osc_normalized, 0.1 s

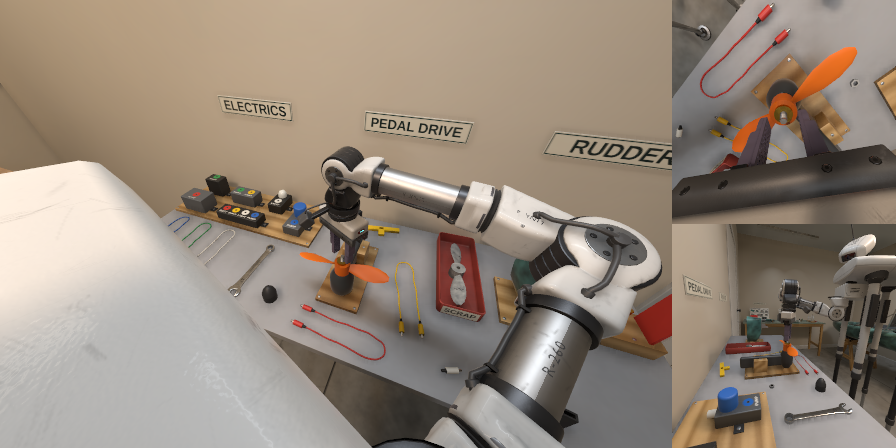R 547 320 166, 0 -1 -100, 13 99 -1, 36. Base. Camera 233 57 601, 57 51 -64, 67 -74 0

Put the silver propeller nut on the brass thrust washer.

[0.019, 0.058, 0.047, 0.003, 0.000, 0.024, 0.42, 0.000, 0.000, 0.000]
